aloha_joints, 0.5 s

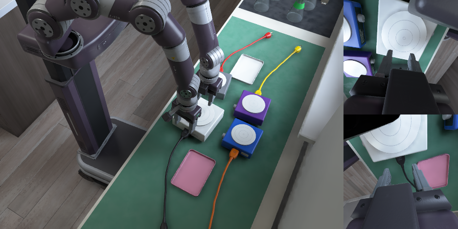R joints -10 56 28 79 0 17 -66, 458 -123 96, -1 0 -100, 97 -25 -1, 54. L joints -23 67 12 74 0 28 -74, 485 6 114, -1 0 -100, -99 13 1, 40. Torso joints 941. Base. Camera 678 -731 1083, -23 52 -82, 91 41 0
[-0.406, 1.161, 0.206, 1.300, 0.005, 0.487, -1.298, 0.43, -0.167, 0.982, 0.495, 1.378, -0.007, 0.299, -1.146, 0.58, 0.941, 0.000, 0.000, 0.000]

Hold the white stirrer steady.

[-0.408, 1.181, 0.210, 1.285, 0.004, 0.469, -1.360, 0.43, -0.167, 1.009, 0.496, 1.357, 0.001, 0.284, -1.206, 0.58, 0.941, 0.000, 0.000, 0.000]
